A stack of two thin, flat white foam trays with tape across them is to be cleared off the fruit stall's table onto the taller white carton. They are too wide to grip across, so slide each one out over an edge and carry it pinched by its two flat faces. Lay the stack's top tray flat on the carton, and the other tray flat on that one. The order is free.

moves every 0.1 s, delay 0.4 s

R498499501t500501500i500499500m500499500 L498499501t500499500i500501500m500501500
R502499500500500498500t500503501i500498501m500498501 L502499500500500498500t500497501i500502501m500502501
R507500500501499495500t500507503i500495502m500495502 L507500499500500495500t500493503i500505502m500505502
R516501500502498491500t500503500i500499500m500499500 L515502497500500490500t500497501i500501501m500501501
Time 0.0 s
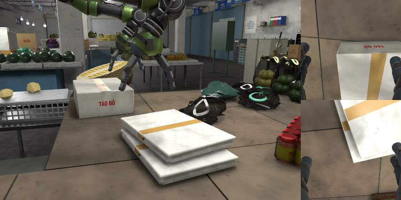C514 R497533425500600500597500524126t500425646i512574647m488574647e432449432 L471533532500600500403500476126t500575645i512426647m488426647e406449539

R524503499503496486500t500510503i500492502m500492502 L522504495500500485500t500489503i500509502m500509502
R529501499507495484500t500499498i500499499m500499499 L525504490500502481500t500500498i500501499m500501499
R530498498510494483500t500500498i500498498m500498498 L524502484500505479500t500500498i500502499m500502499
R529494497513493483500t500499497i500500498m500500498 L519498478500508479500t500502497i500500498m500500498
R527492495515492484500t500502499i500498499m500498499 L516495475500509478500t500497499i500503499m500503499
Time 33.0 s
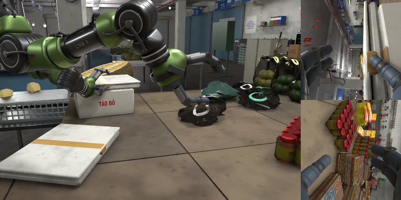C514 R536527395588537530535407512065t500459645i512540647m488540647e416509414 L445548533549487586493598519060t500539646i512462647m488462647e353522534

L484503484500523500500
L482502487500524499500
L482503488500524499500
L483503487500524499500
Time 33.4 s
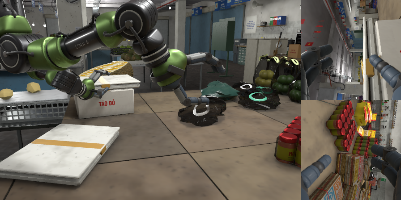C514 R536527395588537530535407512065t500459645i512540647m488540647e416509414 L447548520558487580495598520060t500539646i512462647m488462647e353522532

L483504487500524500500
L482504487500524500500
L479505486500524500500
L477507485500525499500
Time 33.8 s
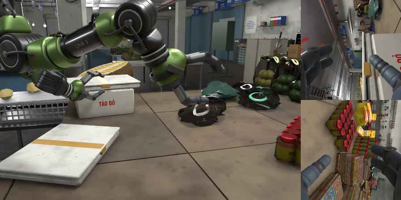C514 R536527395588537530535407512065t500459645i512540647m488540647e416509414 L442549515578486561501598520060t500539646i512462647m488462647e342523544

L474509483500525499500
L471511481500524499500
L468513479500524500500
L465515477500524500500
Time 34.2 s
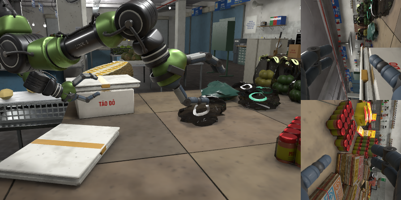C514 R536527395588537530535407512065t500459645i512540647m488540647e416509414 L435551508593487533508598519060t500539646i512462647m488462647e334521556

L463516476500524500500
L462517476500524500500
L462518476500524500500
L461518475500524499500
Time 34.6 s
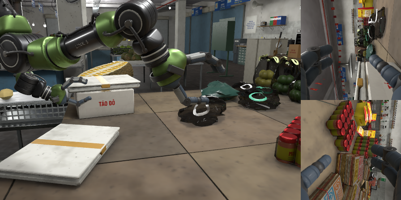C514 R536527395588537530535407512065t500459645i512540647m488540647e416509414 L426555502599486509512598516060t500539646i512462647m488462647e331518568

L461518475500524499500
L461518474500525500500
L462518475500525500500
L463518473500525500500
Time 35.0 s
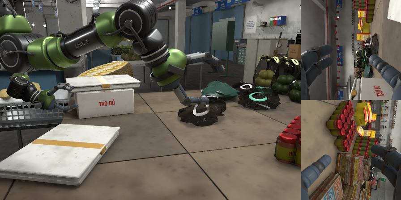C514 R536527395588537530535407512065t500459645i512540647m488540647e416509414 L414561492597486481516598512060t500539646i512462647m488462647e334516577

L466522470500524500500
L470526465500524500500t500501500i500498500m500498500
L479532458500522500500
L488537452500521500500t500502500i500498500m500498500
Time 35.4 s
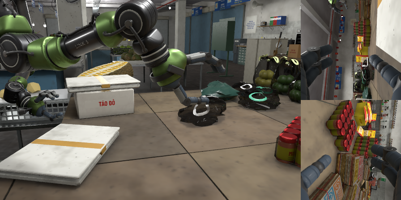C514 R536527395588537530535407512065t500459645i512540647m488540647e416509414 L400567482588486454519598507060t500539646i512462647m488462647e340514581

L495539451500519500500
L498537453500517500500i500499500m500499500
L499529463501513501500
L500521475501509501500
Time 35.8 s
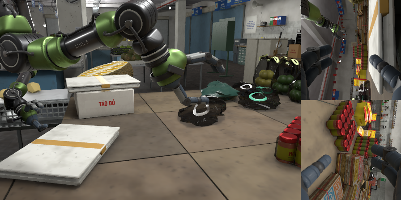C514 R536527395588537530535407512065t500459645i512540647m488540647e416509414 L391577469572485432521598501062t500540646i512461647m488461647e340517574

L500512487
hold
L499501499
hold
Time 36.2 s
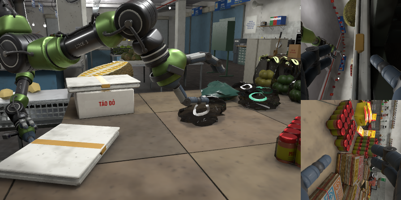C514 R536527395588537530535407512065t500459645i512540647m488540647e416509414 L390589454558485420521598497064t500541646i512460647m488460647e339521559

hold
L502499497t500499500i500501500m500501500
L506499493t500496500i500503500m500503500
L512499486t500494499i500505499m500505499
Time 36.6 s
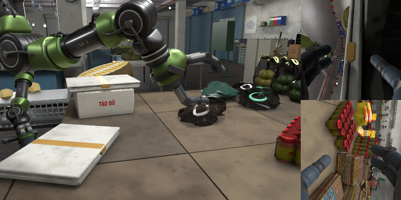C514 R536527395588537530535407512065t500459645i512540647m488540647e416509414 L390591451556485418520598496064t500541646i512460647m488460647e340522557

L516500482t500497500i500503500m500503500
L520500483t500498500
L522500487t500491499i500506500m500506500
L520499492t500497500i500503500m500503500
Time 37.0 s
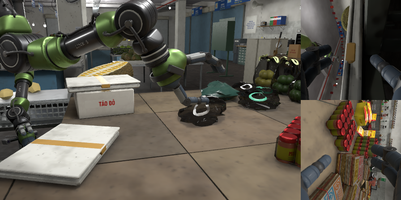C514 R536527395588537530535407512065t500459645i512540647m488540647e416509414 L392591450556486418520598497061t500539646i512462647m488462647e340522555

L515500495t500494499i500505499m500505499
L508500499t500486497i500512498m500512498
Lt500501500i500501500m500501500
hold
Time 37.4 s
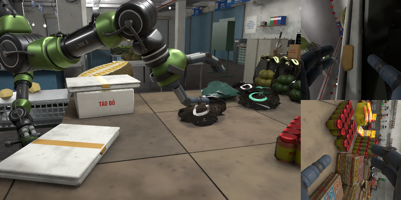C514 R536527395588537530535407512065t500459645i512540647m488540647e416509414 L399591444556485418520598496050t500533645i512466646m488466646e341523549

L500499500t500504502i500498501m500501501
Lt500502501i500499501
hold
Lt500501500m500504500
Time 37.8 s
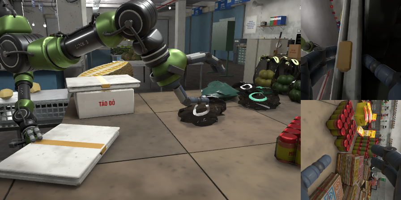C514 R536527395588537530535407512065t500459645i512540647m488540647e416509414 L402591443556486418520598496038t500527644i512472646m488472646e341523547

Lm500504500
Lm500504500
Lm500504500
Lt500499500i500501500m500501500
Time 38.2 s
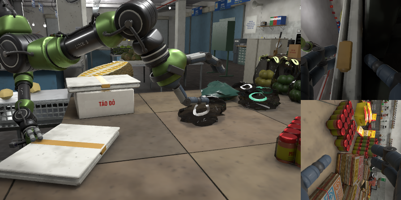C514 R536527395588537530535407512065t500459645i512540647m488540647e416509414 L402591443556486418520598497042t500531646i512470647m488474646e341523547

L499500501t500489497i500509498m500507498
Lt500480494i500516496m500514495
Lt500475491i500520494m500519493
Lt500480493
Lt500479492i500519494m500521492
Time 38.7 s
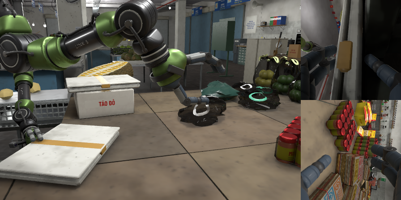C514 R536527395588537530535407512065t500459645i512540647m488540647e416509414 L402591443556486418520598496038t500529645i512471647m488477647e341523547

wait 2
L499491500m500521493
L499482501
L501469502500499499500
L503461505500496499500
L508454512499491499500
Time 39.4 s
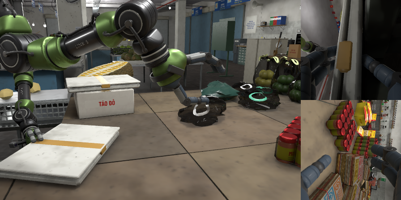C514 R536527395588537530535407512065t500459645i512540647m488540647e416509414 L402591443556486418520598496030t500524643i512475646m488479646e341523548

L514452520500485499500
L519451526500480499500
L521451528500478499500
L522452529499477499500
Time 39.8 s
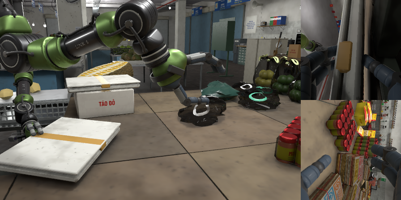C514 R536527395588537530535407512065t500459645i512540647m488540647e416509414 L403579445560486421520598497030t500524643i512475646m488479646e338522556

L523452530499477499500
L523453530499476499500
L523453530500476498500
L522456530500476498500
